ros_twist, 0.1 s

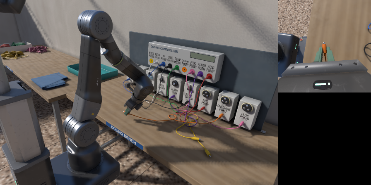R 374 49 55, -8 50 -86, 98 20 2, 13. Base. Camera -241 -637 615, 65 63 -43, 70 -71 1

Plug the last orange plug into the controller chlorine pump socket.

twist: {linear: {x: 0.037, y: -0.079, z: 0.166}, angular: {x: -0.01, y: -0.13, z: -1.30}}
gripper: {position: 0.000}
cmd_vel: {linear: {x: 0.000, y: 0.000}, angular: {z: 0.00}}
